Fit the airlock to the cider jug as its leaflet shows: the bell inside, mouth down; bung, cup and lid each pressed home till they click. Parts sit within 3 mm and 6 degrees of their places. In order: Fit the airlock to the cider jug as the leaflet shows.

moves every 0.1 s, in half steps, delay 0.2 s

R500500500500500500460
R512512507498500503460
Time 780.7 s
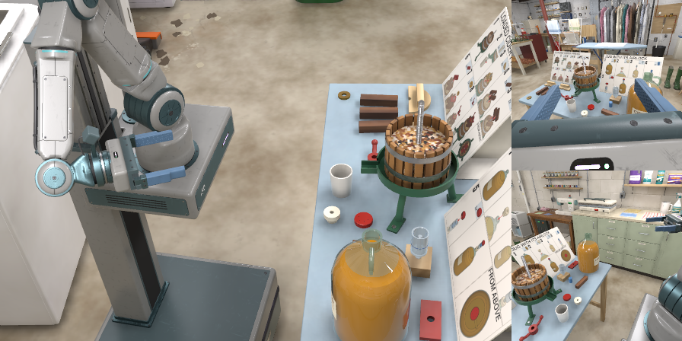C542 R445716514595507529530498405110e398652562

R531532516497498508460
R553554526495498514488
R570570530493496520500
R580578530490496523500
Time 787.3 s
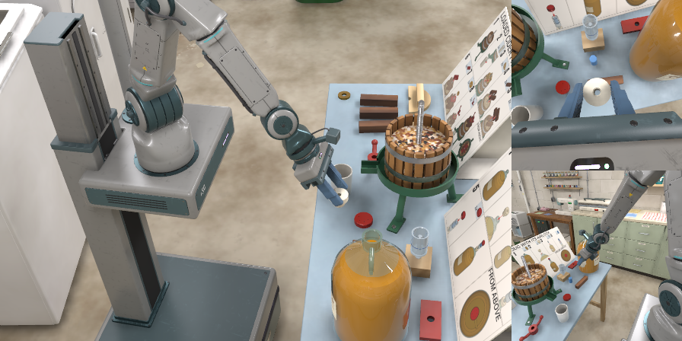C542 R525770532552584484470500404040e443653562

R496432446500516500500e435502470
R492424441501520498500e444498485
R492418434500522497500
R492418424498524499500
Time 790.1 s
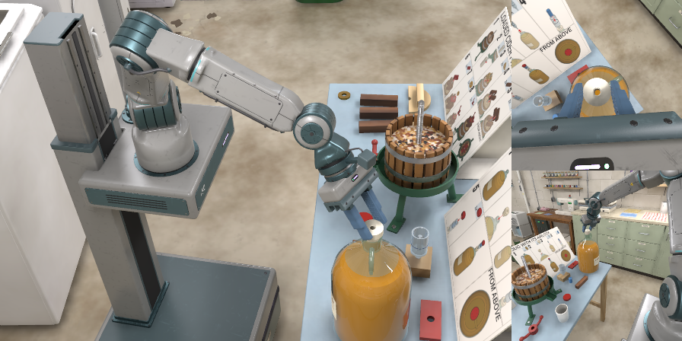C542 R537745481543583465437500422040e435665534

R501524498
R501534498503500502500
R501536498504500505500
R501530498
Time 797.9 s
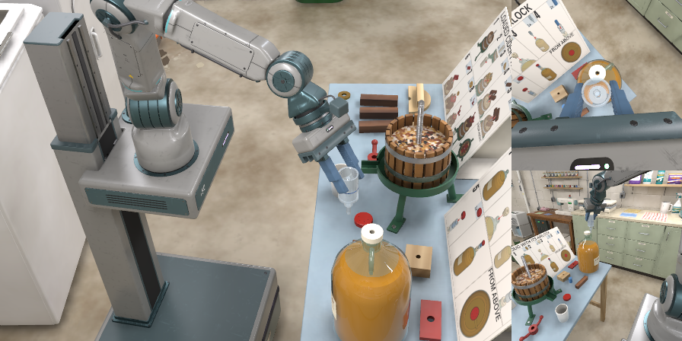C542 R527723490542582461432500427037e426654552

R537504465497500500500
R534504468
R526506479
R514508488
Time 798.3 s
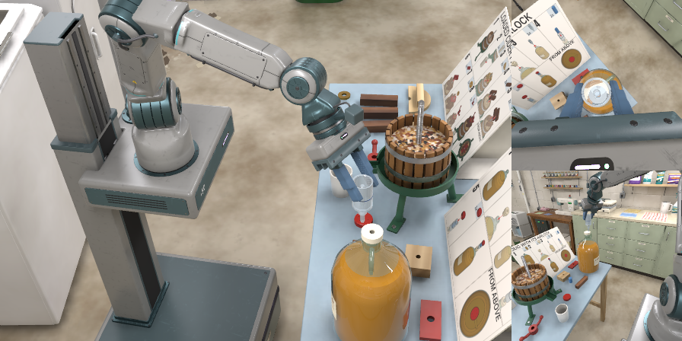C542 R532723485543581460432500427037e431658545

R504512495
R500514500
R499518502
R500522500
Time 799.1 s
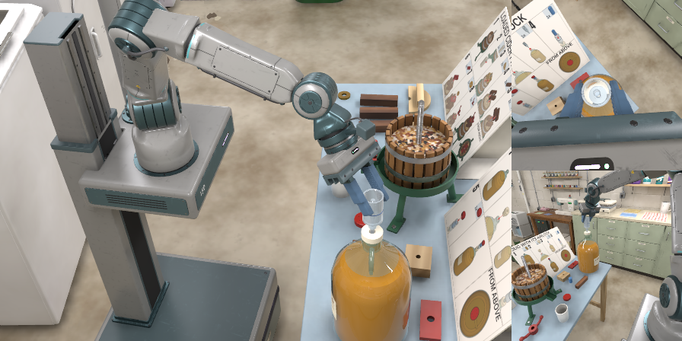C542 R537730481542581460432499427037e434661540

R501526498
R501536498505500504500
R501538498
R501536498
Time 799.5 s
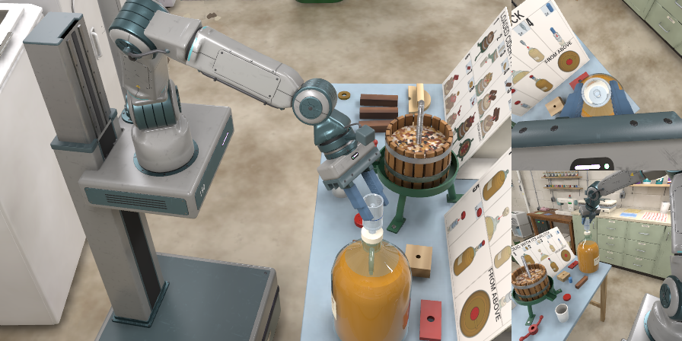C542 R537732481543581460432499427037e435661540

R501526498502502504500
R501518498
hold
hold
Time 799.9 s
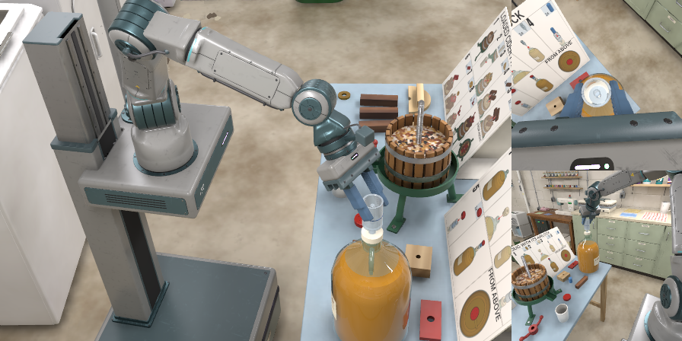C542 R537732481543581460432500427037e435661540

R500516500500500503500
hold
hold
R501516498500500503521
hold
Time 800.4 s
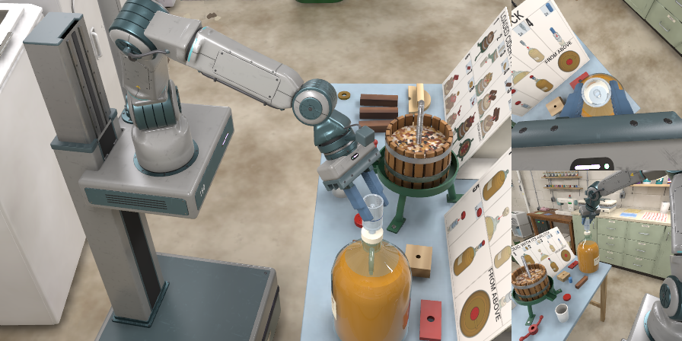C542 R537732481543581460432500427037e435661540

hold
R500498503
R490488510
R476472522
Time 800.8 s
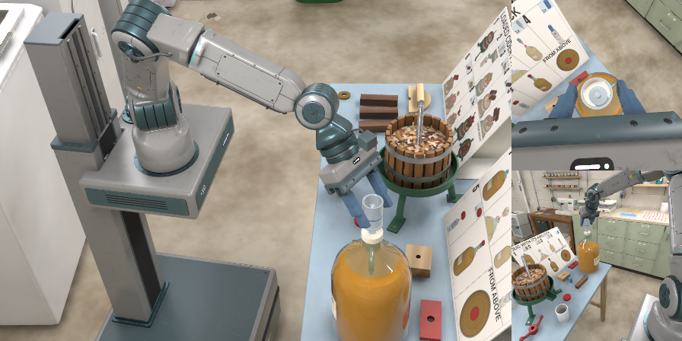C542 R537735481542582460432499427058e436662539

R461462545500498500500
R454470571500494500500
R462502587500492500500
R480540593500490500500
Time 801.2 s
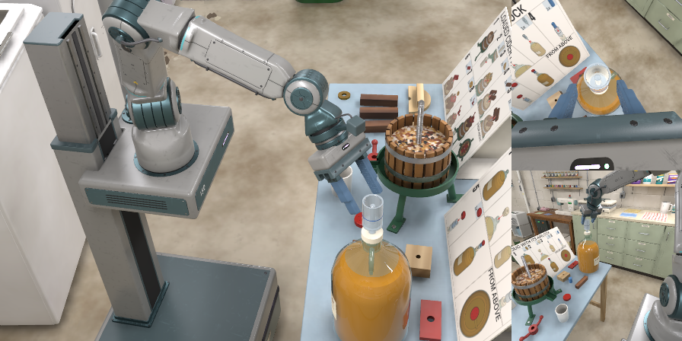C542 R532729487542581460432499426058e432658545

R501572591500490500500
R518588582500490500500
R528594572501490498500
R540598560501490498500
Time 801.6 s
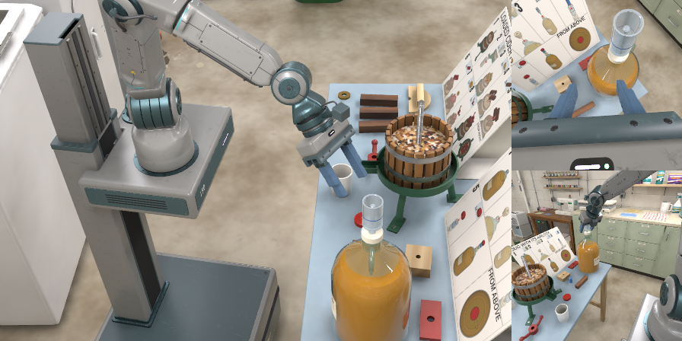C542 R528736503545581462437499423058e429652557

R547600551502488501500
R552602544502488501500
R548606536500488500500e589538482
R542610534500486500500e587546475
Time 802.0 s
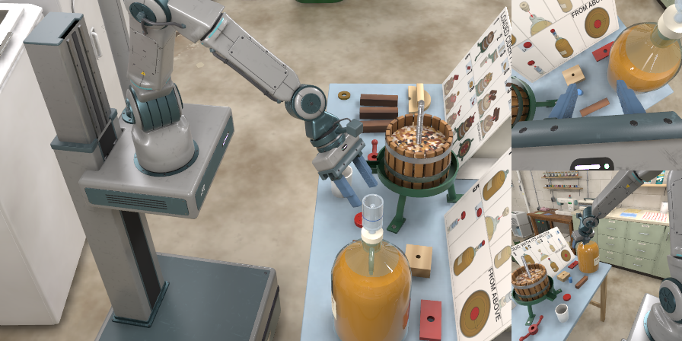C542 R537758517548581467444500417058e441654556

R534614531500486503500e573556453
R525614529500486503500e558570426
R521614529502488501500
R518614526503488500500
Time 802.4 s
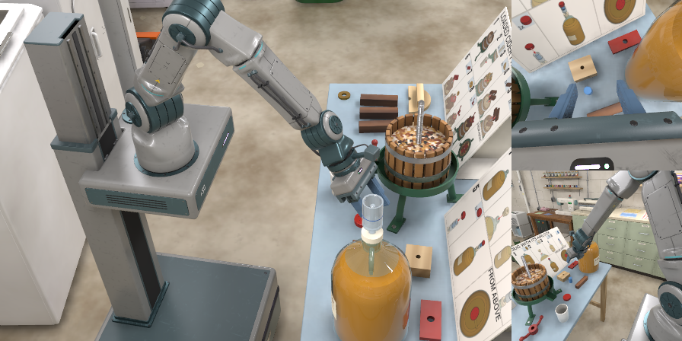C542 R545781524549582472452499413058e458663550

R517604520501488498500
R514584511500492500500
R510554503
R504524501
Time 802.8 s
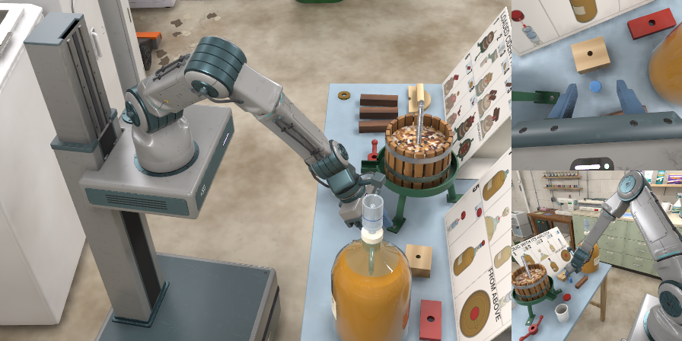C542 R549803529551583477459500409058e467681533

hold
hold
R500500500
R503502500
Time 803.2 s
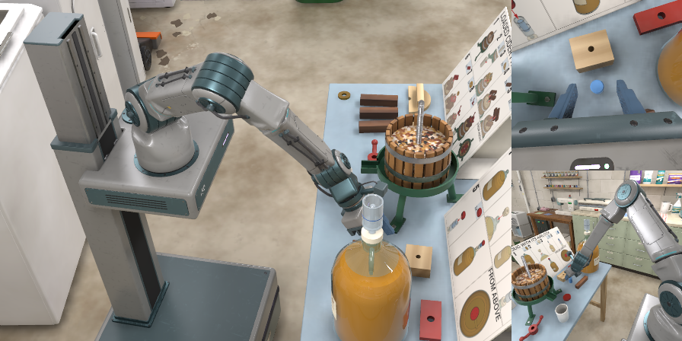C542 R550807529551583477460500409058e469688529

R511516496
R518530493
R514526495
R505510496
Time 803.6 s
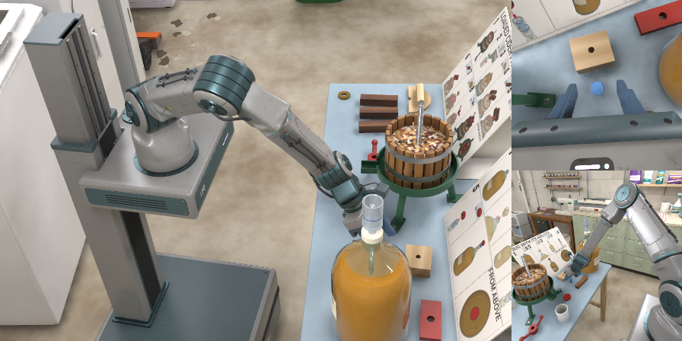C542 R551809528551583477460500409058e470689528

hold
hold
hold
R499500502500500500460
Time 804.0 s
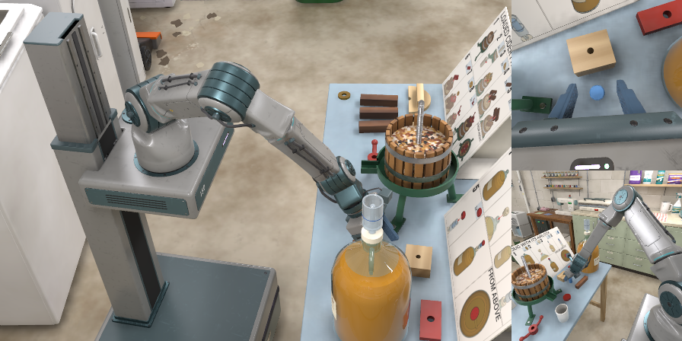C542 R552812528551583477460500409058e472692527

R499500502500500500460
R500500500500500500460
R500500500500500500475
hold
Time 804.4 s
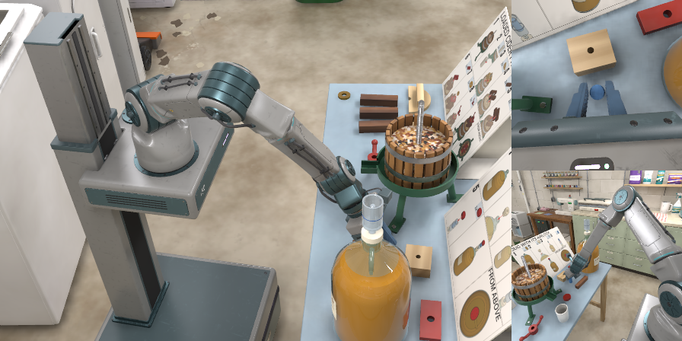C542 R552812528551583477460500409022e472692527

hold
R500482500
R500452500500502500500
R498418496498506499500
R495396494498510499500
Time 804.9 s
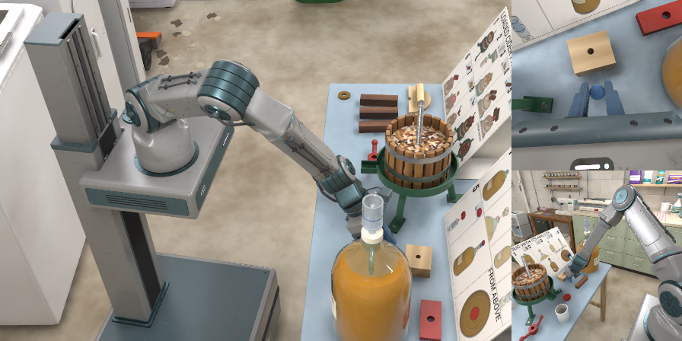C542 R552810528551583477459500409022e472691527

R490384487500514497500
R485380484500516497500
R480382477500516497500
R478382473498516499500e446430572
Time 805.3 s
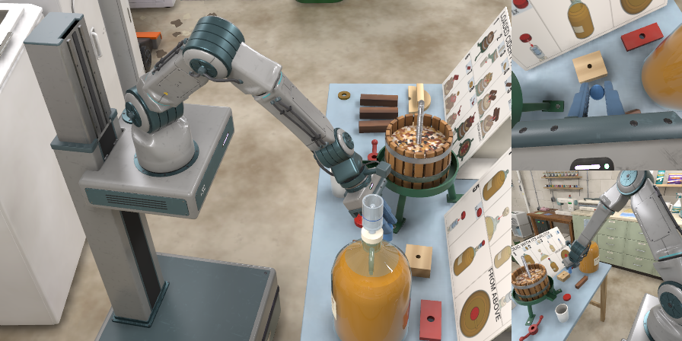C542 R551789526551582473453500412022e466675540

R473386467498516499500e432446544
R468390463500514500500
R464394458500512500500
R461394455502510501500
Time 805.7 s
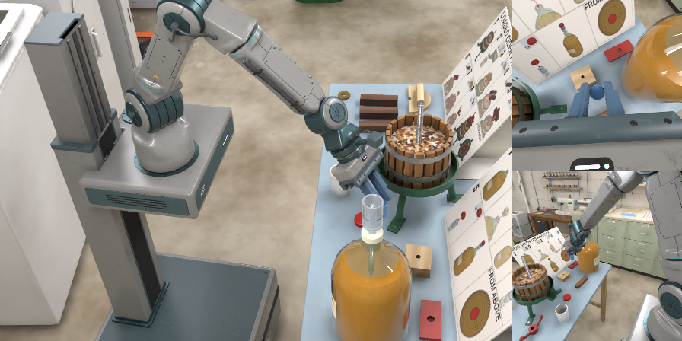C542 R546765520548581466443500418022e455660554

R459396451502508501500
R457398450503506502500
R460400450503506502500
R464398448503506502500
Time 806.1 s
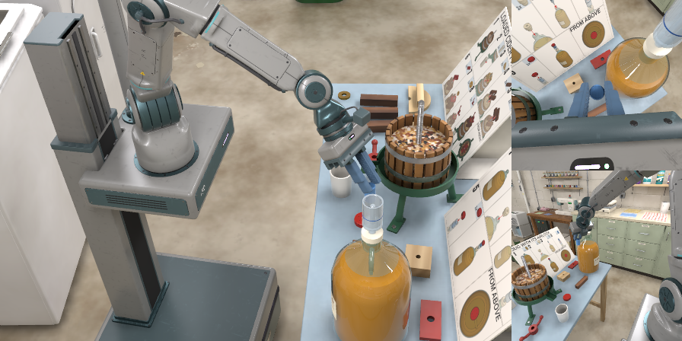C542 R538744511546581464438500422022e439654557

R470402440500506503500
R476408429500508503500e473504477
R486426426502508501500e481514455
R494448432e491518453
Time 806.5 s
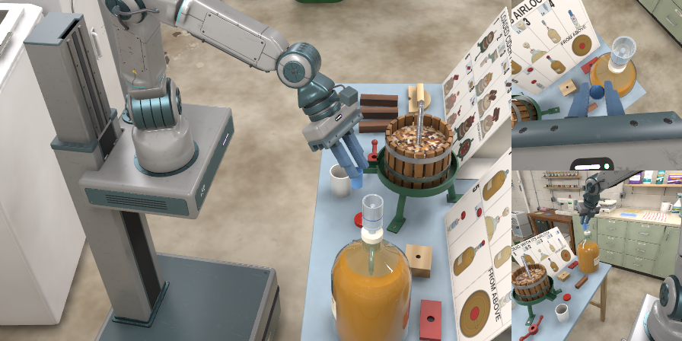C542 R531723500543582463434500425022e430652558

R501472453500502500500
R503488477
hold
hold
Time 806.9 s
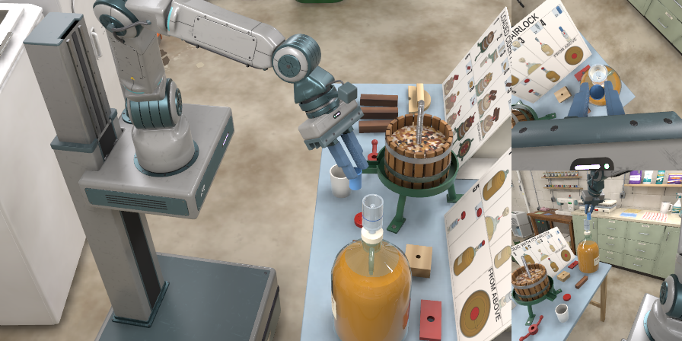C542 R529714488541583462432501427022e427655550

hold
R505500496
R512500491
R520502483
R525504477
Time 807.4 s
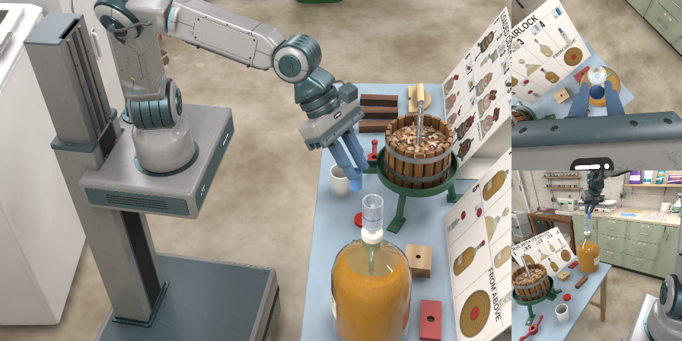C542 R530714487541583462432500427022e428655550

R525504477
R523504477
R516508485
R510516493
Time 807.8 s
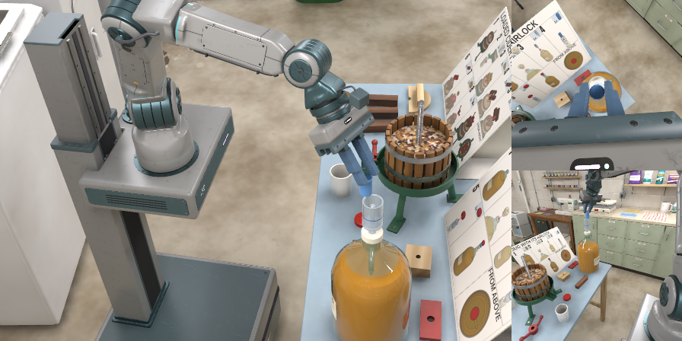C542 R534714483541583462432500427022e431658544

R502526497
R500532500
R500534500
R500532503
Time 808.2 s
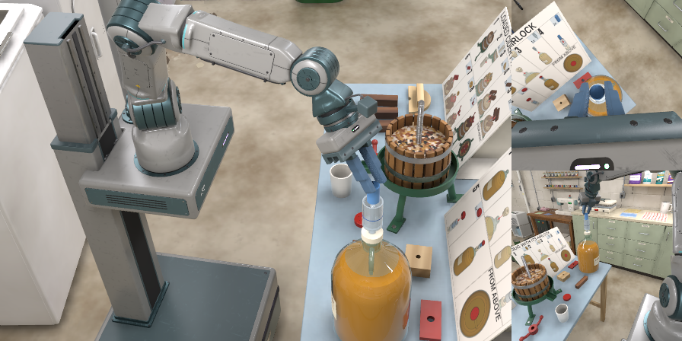C542 R537717481541583462432500427022e433660542

R500524500
R499516502
R500508500
hold
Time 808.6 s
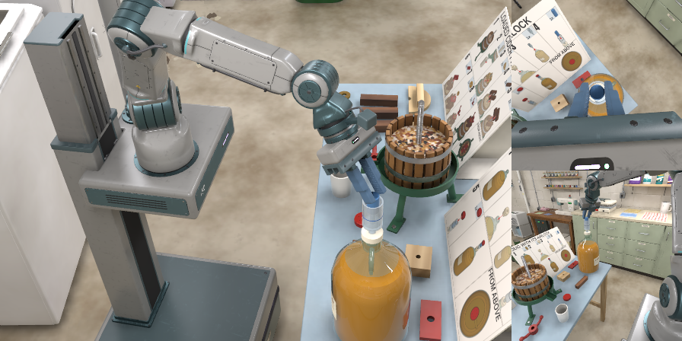C542 R537724481541583462432500427022e434661541

hold
hold
R500500500500500500540
R500500500500500500540
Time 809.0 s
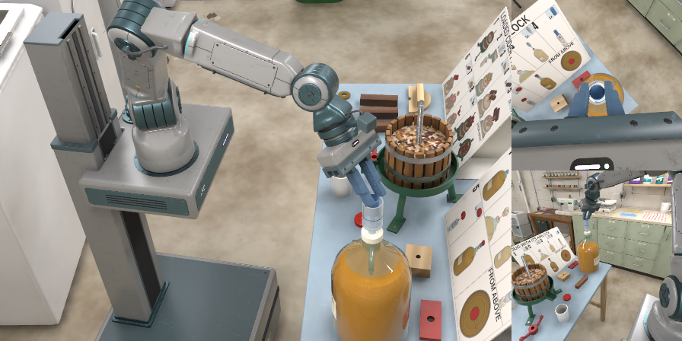C542 R537725481541583462432500427022e434661541

R500500500500500500530
hold
hold
hold
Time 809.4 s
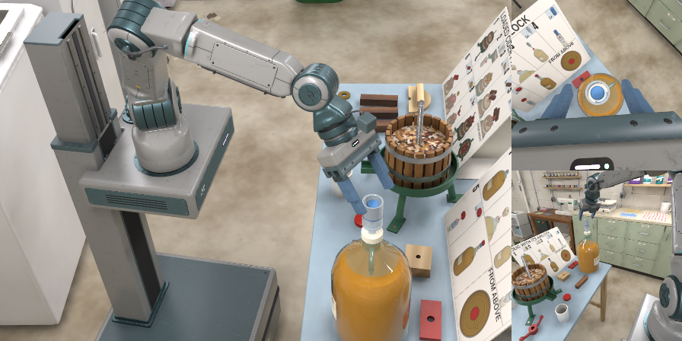C542 R537725481541583462432500427072e434661541

R492490511
R480476530500494500500
R468468561500486500500
R463478588500478500500e444470548
R466504605500472503500e435480529
R472532607500470503500e440492512
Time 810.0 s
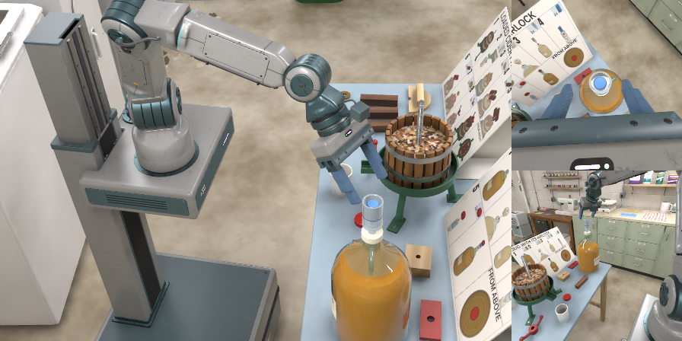C542 R533721487543583464435500424072e429657546

R478558599502470501500
R485578589502472501500
R492592577502474501500
R498602566502474501500
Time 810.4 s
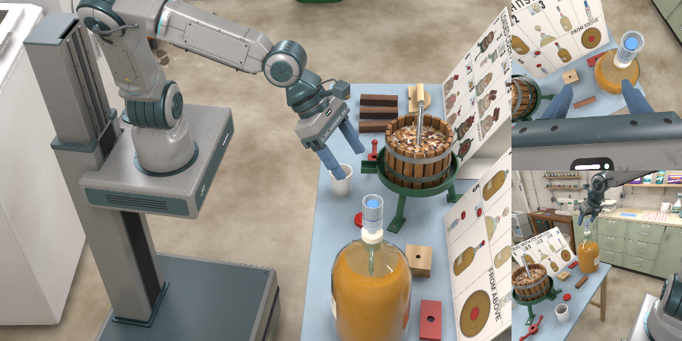C542 R527726508548583472451499413072e418654551

R501606558502474501500
R504608554502476501500
R509608552502476501500
R510608550502476501500
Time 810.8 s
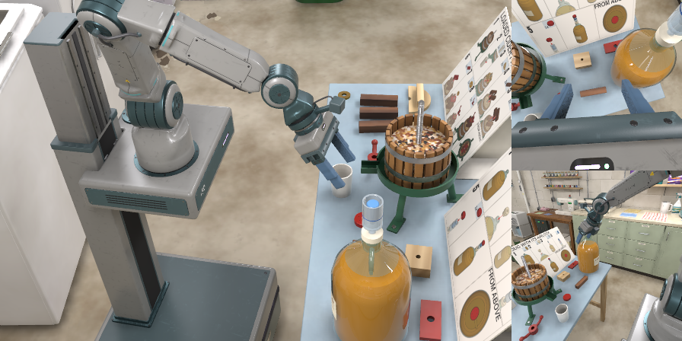C542 R527743520552583481466499406072e420655548

R509598547500480500500e581506506
R509582542500484500500e582500524
R509566537499486502500
R507562530499488502500
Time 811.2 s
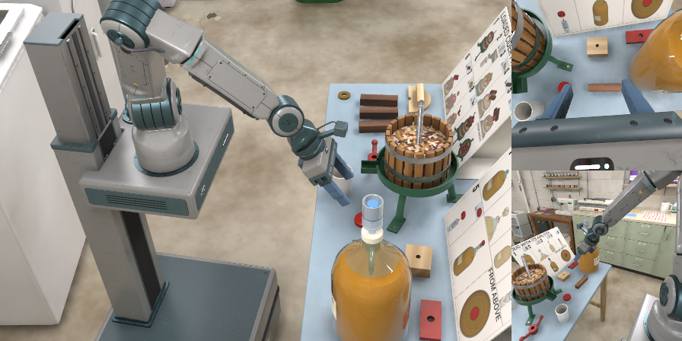C542 R528767532554584491483500401072e433658545

R507560530500488500500
R509558534500488500500
R509558532500488500500
R511568538500488500500
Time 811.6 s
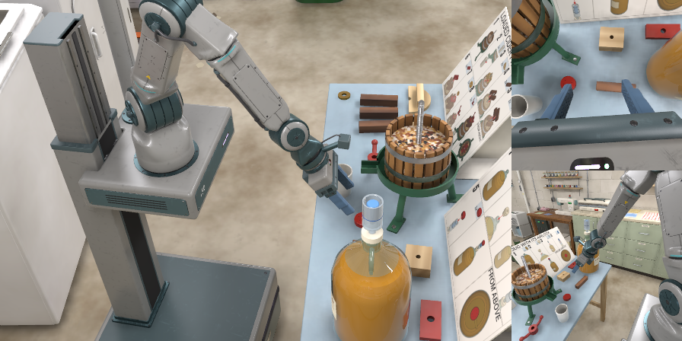C542 R530780539554584496493500400072e450658553

R516582552500486500500
R522594564499484502500
R524596568499484502500
R524584558500488500500
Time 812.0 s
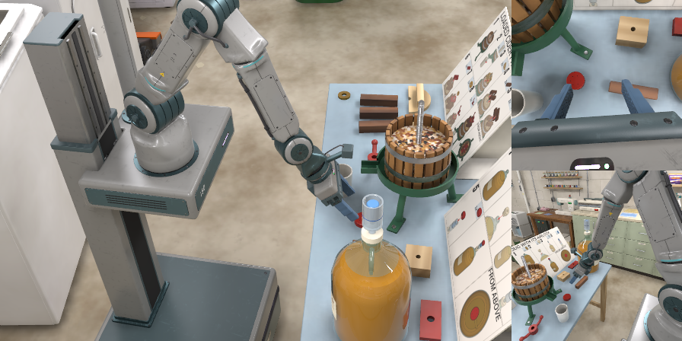C542 R533794547554584502502501400072e467664558

R521566541498492499500
R513542522e540536510
R506518509e516516502
hold
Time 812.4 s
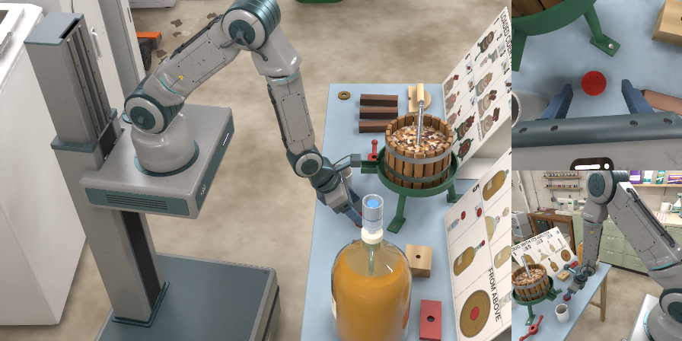C542 R537810558554584506510500401072e485677564

hold
R500500500
R502502501
R507512500
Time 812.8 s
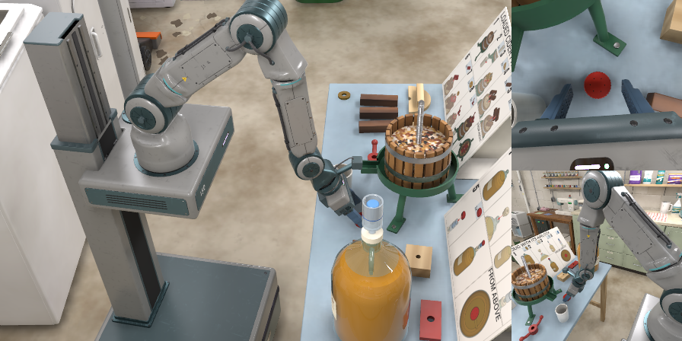C542 R538814560554584506511500401072e487679564

R512522501
R514526501
R514522501
hold
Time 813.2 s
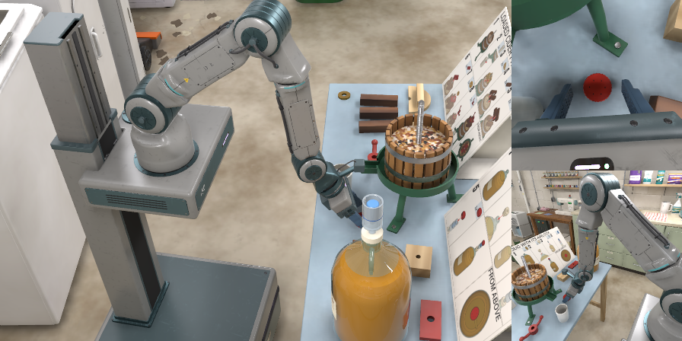C542 R540817560554584506511500401072e489681564

hold
R500500500
hold
R500500500500500500460
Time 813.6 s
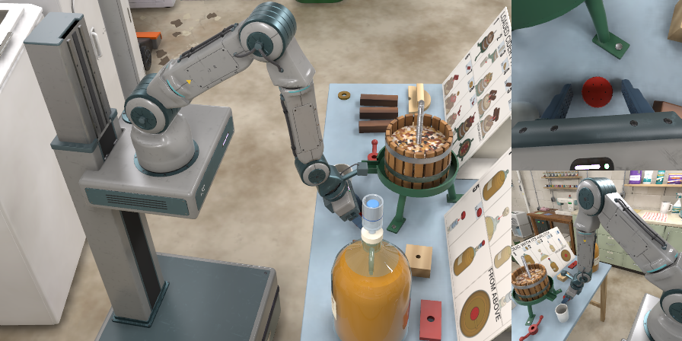C542 R541819560554584506511500401072e492684565

R500500500500500500460
R500500500500500500460
R500500500500500500490
R500500500500500500490
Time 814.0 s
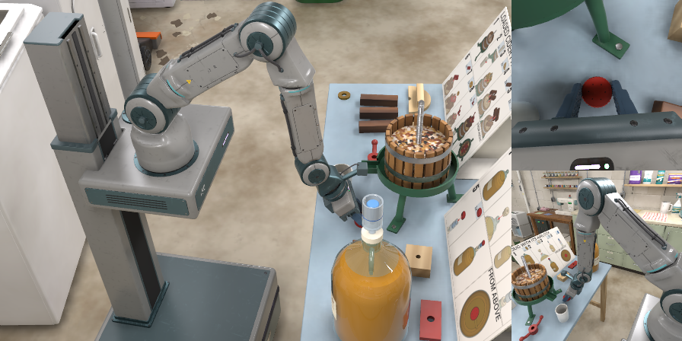C542 R541819560554584506511500401044e492684565

R499482494500502500490
R498456483500508500500
R495426466502514501500
R489408452502520501500
R486398439502524501500
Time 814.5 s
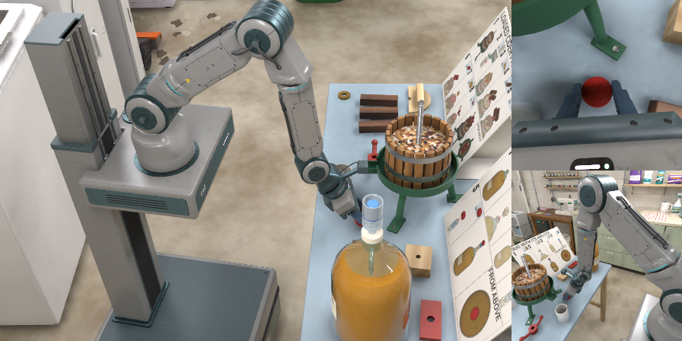C542 R541815559554584504509500400044e489681565

R484398438500526500500
R484398438500526503500
R483400440500524503500
R481398435500524503500
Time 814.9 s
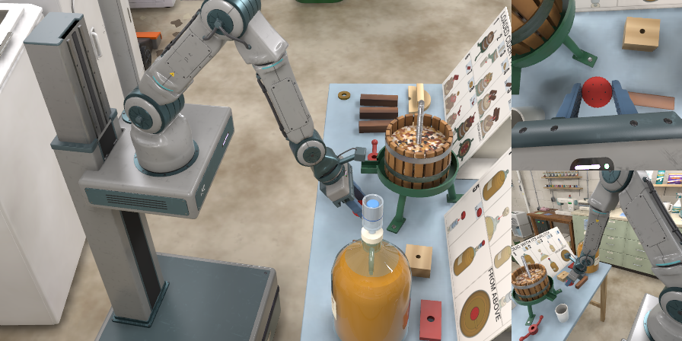C542 R539798549554584498496501400044e473666562

R480400437500524500500
R481398435500526500500e400472477
R480400437500526500500e415476493
R480400437500524500500e423480499
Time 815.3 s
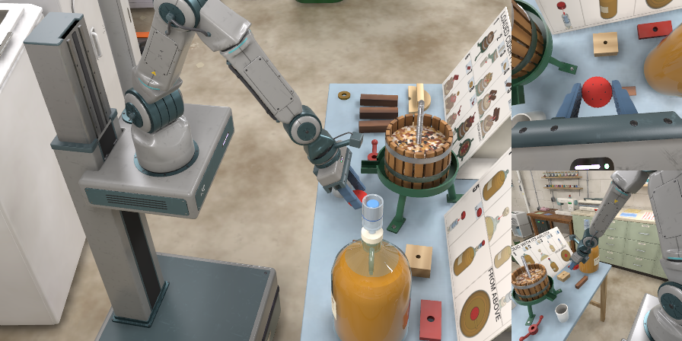C542 R535775535551585488476500403044e451657557

R480402434500524500500e430486500
R479402431500526500500e439490501
R482404431500526497500e447492500
R484406428500526497500e456496495
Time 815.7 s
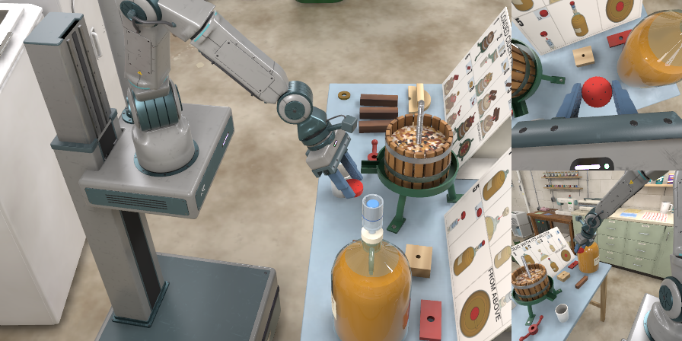C542 R531755523548585479459500409044e435653556

R485408424498526499500e469500491
R490412417500526500500e484504491
R495418414498526499500e498506486
R503436420498520499500e508510476
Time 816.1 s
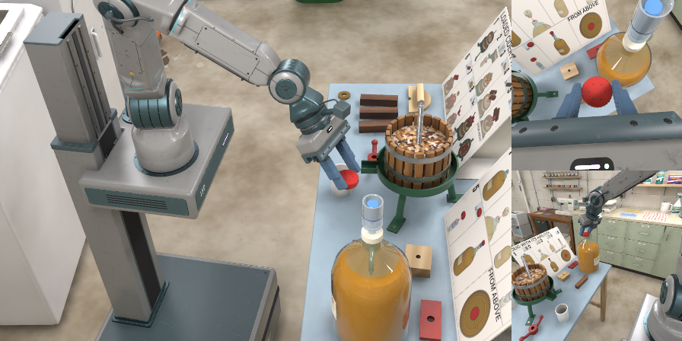C542 R527738510545585471445500416044e426652556

R508456430500514500500
R509476454500506500500
hold
hold
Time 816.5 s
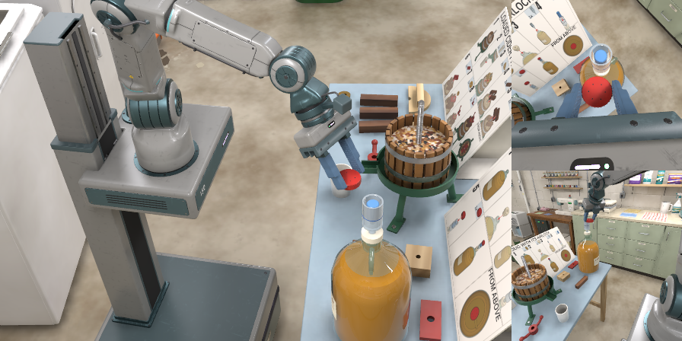C542 R527722492540584464432500426044e426654551

hold
hold
R506500492
R515500486
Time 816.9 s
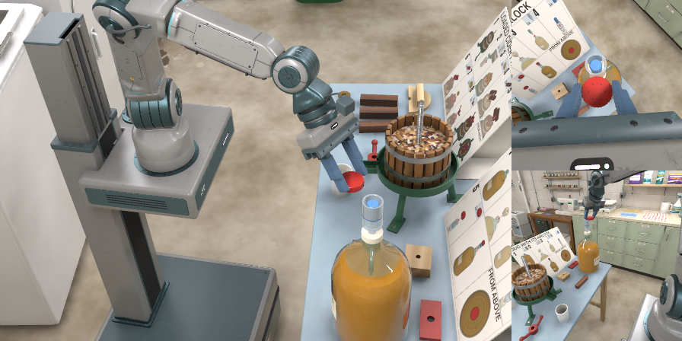C542 R528721490539584463432500427044e427655549

R525502477
R532504471
R533504470
R529504472497500500500
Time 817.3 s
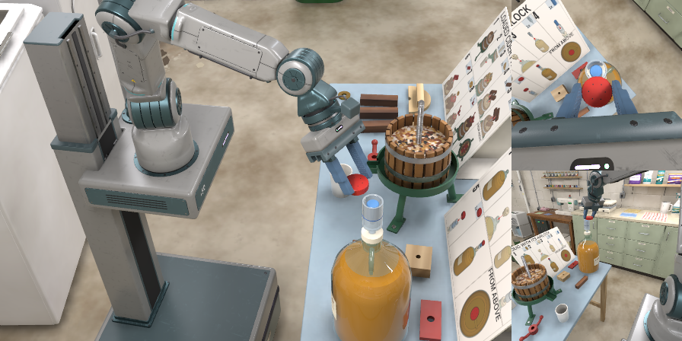C542 R530721487539584464432500427044e429657546

R519508482
R512510491
R504512498
R501514498
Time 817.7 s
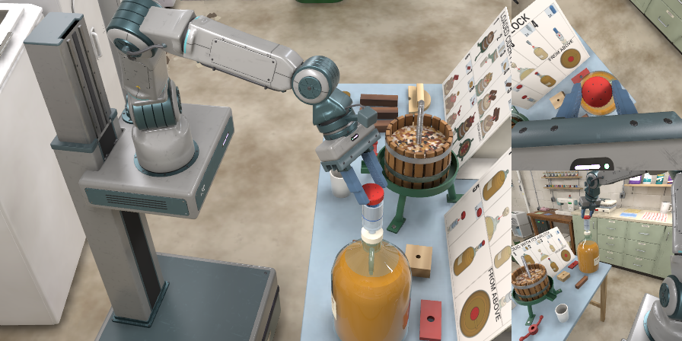C542 R536722482539584463432499427044e434661540

R498516499
R500518500
R500516500
R500514500502500501500
